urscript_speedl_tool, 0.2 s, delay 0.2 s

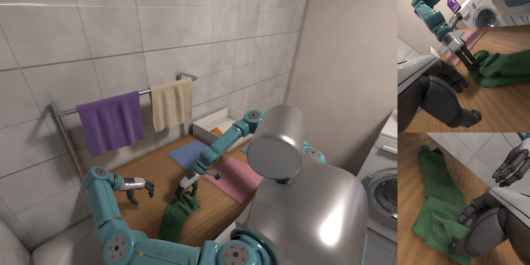R -64 734 637, -10 99 -6, -89 -12 -45, 32, tips 15 24 124, 21 70 125, 4 71 125. L -241 665 573, 17 98 10, -84 20 -50, 46, tips 15 -16 124, 21 -77 125, 4 -77 125. Base. Camera 762, -1 51 86, 100 1 0

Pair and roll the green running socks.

speedl(in_tool([0.001, 0.001, -0.002, -0.03, -0.03, 0.00]), a=5) # right
rq_move(183) # right
set_thumb([-0.001, -0.010, 0.002]) # right
set_index([0.000, 0.000, 0.000]) # right
set_middle([0.000, 0.000, 0.000]) # right
speedl(in_tool([0.000, 0.000, 0.000, 0.00, 0.00, 0.00]), a=5) # left
rq_move(131) # left
set_thumb([0.000, 0.000, 0.000]) # left
set_index([0.000, 0.000, 0.000]) # left
set_middle([0.000, 0.000, 0.000]) # left
set_base([0.000, 0.000, 0.00])
